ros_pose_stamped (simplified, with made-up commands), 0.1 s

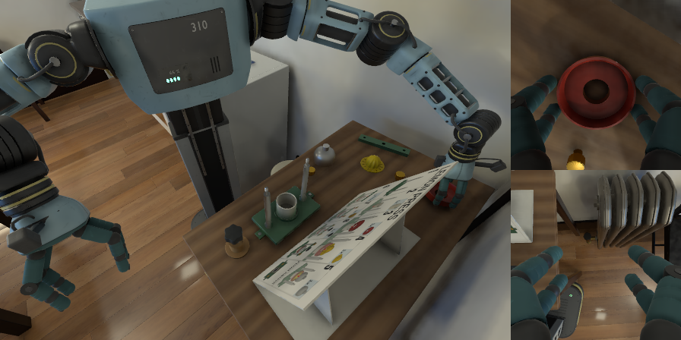R 444 -276 260, 49 10 -86, 20 -98 0, 69, tips 19 -43 131, 19 42 131, -19 43 131, -19 -42 131. L 501 572 31, 11 9 -99, 65 -76 0, 84, tips 19 50 131, 19 -50 131, -19 -50 131, -19 50 132. Base. Camera 677 -77 620, -64 23 -73, 42 91 -7
right_pose: {position: {x: 0.4443, y: -0.2760, z: 0.2605}, orientation: {x: -0.961, y: -0.096, z: -0.259, w: 0.024}}
right_gripper: {position: 0.0694}
right_thumb: {thumb_x: 0.0186, thumb_y: -0.0432, thumb_z: 0.1309}
right_index: {index_x: 0.0186, index_y: 0.0424, index_z: 0.1310}
right_middle: {middle_x: -0.0186, middle_y: 0.0428, middle_z: 0.1311}
right_ring: {ring_x: -0.0186, ring_y: -0.0424, ring_z: 0.1310}
left_pose: {position: {x: 0.5013, y: 0.5718, z: 0.0311}, orientation: {x: -0.935, y: -0.347, z: -0.065, w: 0.024}}
left_gripper: {position: 0.0840}
left_thumb: {thumb_x: 0.0190, thumb_y: 0.0503, thumb_z: 0.1314}
left_index: {index_x: 0.0186, index_y: -0.0498, index_z: 0.1315}
left_middle: {middle_x: -0.0186, middle_y: -0.0498, middle_z: 0.1314}
left_ring: {ring_x: -0.0186, ring_y: 0.0498, ring_z: 0.1315}
base: {forward: 0.0000, left: 0.0000, turn_left: 0.000}

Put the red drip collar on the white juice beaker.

right_pose: {position: {x: 0.4444, y: -0.2761, z: 0.2604}, orientation: {x: -0.961, y: -0.096, z: -0.259, w: 0.024}}
right_gripper: {position: 0.0693}
right_thumb: {thumb_x: 0.0186, thumb_y: -0.0427, thumb_z: 0.1314}
right_index: {index_x: 0.0186, index_y: 0.0433, index_z: 0.1306}
right_middle: {middle_x: -0.0186, middle_y: 0.0428, middle_z: 0.1306}
right_ring: {ring_x: -0.0186, ring_y: -0.0433, ring_z: 0.1306}
left_pose: {position: {x: 0.5018, y: 0.5731, z: 0.0256}, orientation: {x: -0.935, y: -0.347, z: -0.066, w: 0.025}}
left_gripper: {position: 0.0883}
left_thumb: {thumb_x: 0.0190, thumb_y: 0.0530, thumb_z: 0.1315}
left_index: {index_x: 0.0186, index_y: -0.0522, index_z: 0.1316}
left_middle: {middle_x: -0.0186, middle_y: -0.0522, middle_z: 0.1316}
left_ring: {ring_x: -0.0186, ring_y: 0.0523, ring_z: 0.1317}
